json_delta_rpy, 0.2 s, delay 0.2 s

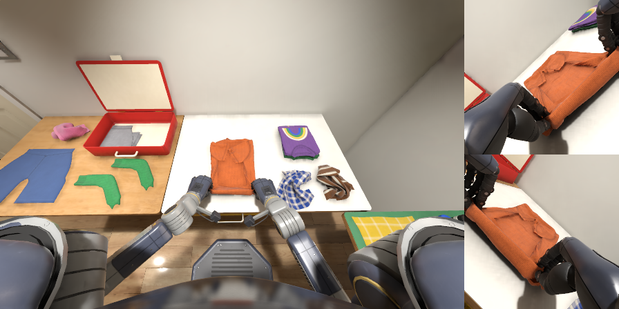R 362 -98 798, 30 8 -95, 92 25 31, 0, tips 15 46 122, 20 59 126, 3 54 125, -13 48 122, -28 51 109. L 374 100 798, 30 -8 -95, -92 24 -31, 0, tips 15 -38 124, 22 -52 126, 4 -49 125, -13 -47 121, -28 -49 109. Base. Head 0 54. Camera 103 0 1430, 58 0 -81, 0 -100 0

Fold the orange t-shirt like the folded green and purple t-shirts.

{"right": {"position": {"x": 0.3, "y": 0.0, "z": -0.1}}, "left": {"position": {"x": 0.3, "y": 0.0, "z": -0.2}}}
